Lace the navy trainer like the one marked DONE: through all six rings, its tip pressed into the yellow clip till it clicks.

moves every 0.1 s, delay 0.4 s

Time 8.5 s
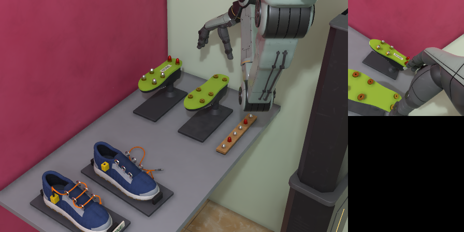C536 R537694627500600500424500565115t519487648i527625649m505626650r484626645e563689544

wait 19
Ri499500500m500497500
Ri497500500m500477497r500485501
Ri494500500m501444479r500454492
Ri494500499m502435451r502428461
Rm502455447r503441441
Rm502483463r503471449
Ri499504499
Rm500499495r500499492
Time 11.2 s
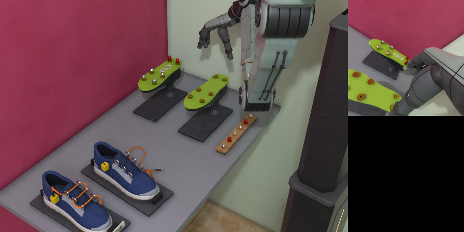C536 R537694627500600500424500565105t519487648i524625649m505597645r484606646e563689544

Rm500500498r500501494
Rr500501496 B494500500
B482500500
B469500500
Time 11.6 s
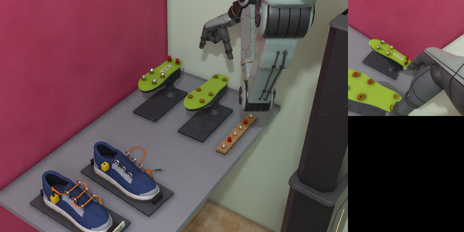C536 R537694627500600500424500565081t520487647i520621650m508553591r487547585e563689544

B459500500
B456500500
B461500500
B472500500
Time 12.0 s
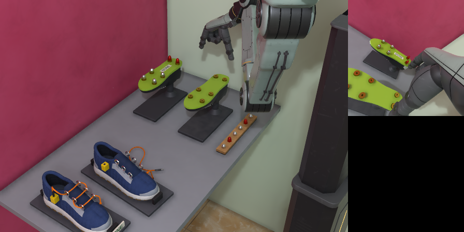C536 R539695626500600500424501565083t520487648i520625648m508553589r487548580e566689542

B487500500
hold
hold
hold
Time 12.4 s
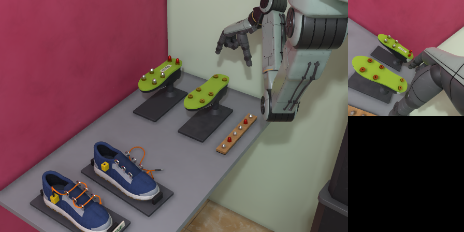C536 R555694613500600500424500565083t520487647i520625648m508553589r487548580e580689530

hold
hold
hold
hold
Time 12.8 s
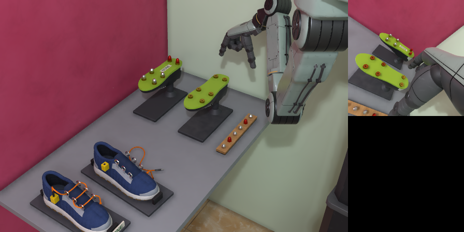C536 R556695612500600500424500565083t520487647i520625648m508553589r487548580e582689528

R478501489500491500500t500501500i500494501
R459500477500482500500t500504501i500491501
R452500472500479500500t500507501i500489501
R452499472500479500500t500509501i500490501
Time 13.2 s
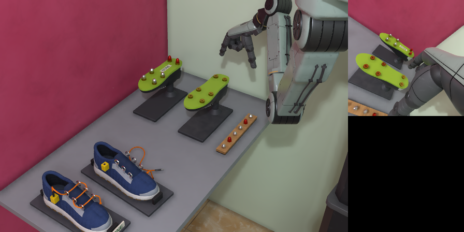C536 R556694611500600500424500565083t520487647i520625648m508553589r487548580e582689528

R452500472500479500500t500511500i500490500
R452501474499479500500t500511500i500489500
R453503474499479501500t500511500i500489494
R453505473500479501500t500510499i500489489
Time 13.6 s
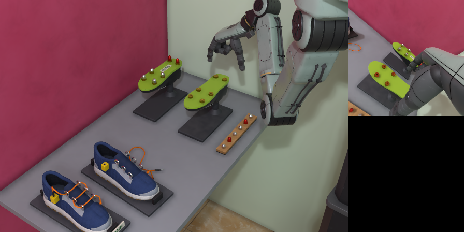C536 R542694604500600500412500547074t520491648i520615650m508553589r487548580e577690526

R454511473500480500500t500510494i501490484
R455517474499480501500t501511486i502491486
R457524476499481501500t502511482i502492492
R460528477500482501500t502508486i502491497
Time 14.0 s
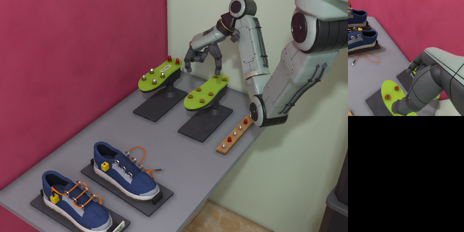C536 R521695592501600500401501516053t520505649i520601649m508553589r487548580e569690526

R461530477500483501500t501508493i501490500
R464528479500484501500t500509498i501489500
R478517487500490501500t500509500i501495500
R493506495t500506500i500496500
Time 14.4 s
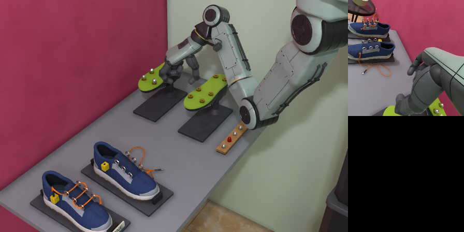C536 R501702580501600500401501486032t521520636i522588631m508553589r487548580e561689523

R500500500t500506500
Rt500501499i500499499
Rt500502498i501494497m500500499r500500498
Rt500499500i500500499m500500501r500500499
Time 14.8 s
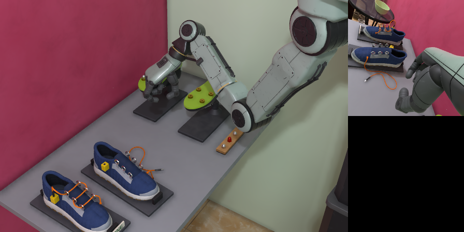C536 R486713571501600500407501464015t522530629i523576631m508553589r487548580e556689521

R499503500t500503500m500500501
R500509500i500499500m500500501e500509500
R501516500t501507497i501493498m500500496r500501497e500518501
R501520500t500502500i500501501m500500499r500500501e500522501
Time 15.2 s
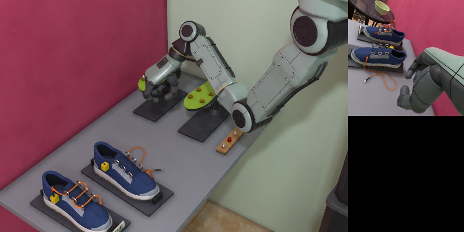C536 R487713571500600500407500464010t522534628i524574630m508553589r487548580e556689521

R500518500m500500501e499519501
R499513500e499513501
Rm500500501
hold
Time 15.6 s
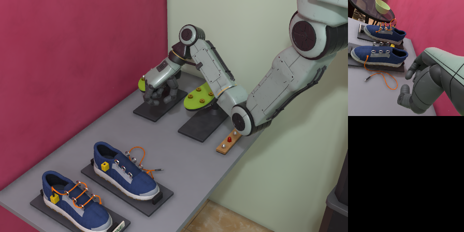C536 R487718571500600500407500464005t522538628i524571629m508552589r487548578e556693520

hold
hold
R496510488503484502500
R492520476506468505500
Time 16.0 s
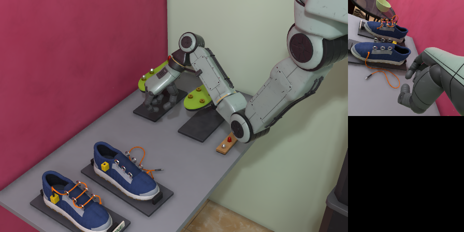C536 R486723571500600500407500464006t522539629i524575631m508552590r487548580e556699521

R491525471507462506500
R491526472506462506500
R491531472505464506500
R491535473504465507500
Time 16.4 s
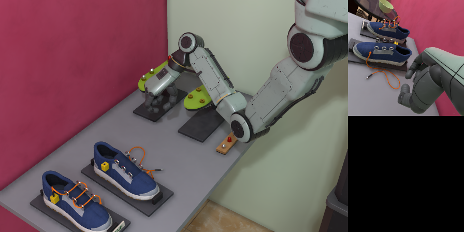C536 R486725570498600502411499455006t522538629i524575631m508552590r487548580e556699520

R493538474502466507500
R493539477502469507500
R494538482502475506500
R496535488501482505500
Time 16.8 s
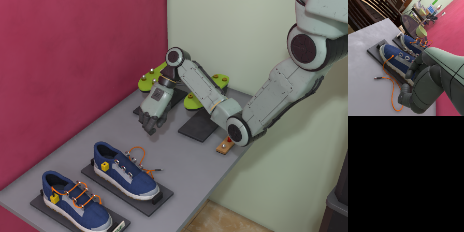C536 R481737557486599507450499414006t522538629i524575631m508552590r487548580e553700517

R499532495500489503500
R500527499500494501500
R500516500
hold
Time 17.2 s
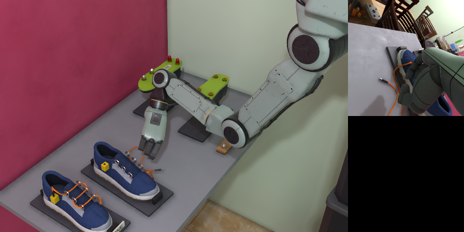C536 R477755546474596501494500400006t522538629i524575631m508552590r487548580e549699515

R501500500500500501500
R501499500
hold
hold
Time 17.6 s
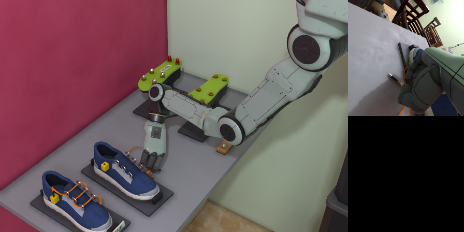C536 R477766545471596498506499400006t522538629i524575631m508552590r487548580e546698516

hold
R502505499501497492500
R504510498502494486500
R503513498501495489500
